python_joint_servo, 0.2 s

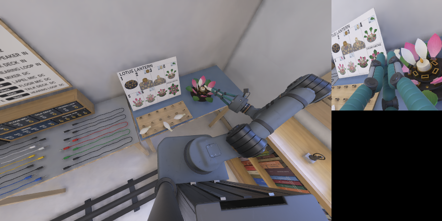R joints 78 -21 59 128 51 101 -53, 460 -189 173, 75 65 -9, 65 -72 25, 6. Torso joints 690. Base. Head -4 61. Camera 5 164 758, 48 -3 -88, -7 -100 0
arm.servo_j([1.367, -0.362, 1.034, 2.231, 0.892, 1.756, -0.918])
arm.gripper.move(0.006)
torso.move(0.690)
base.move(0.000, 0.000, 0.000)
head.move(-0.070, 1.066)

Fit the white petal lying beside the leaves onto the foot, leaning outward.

arm.servo_j([1.301, -0.341, 0.875, 2.249, 0.971, 1.619, -0.582])
arm.gripper.move(0.000)
head.move(-0.073, 1.065)
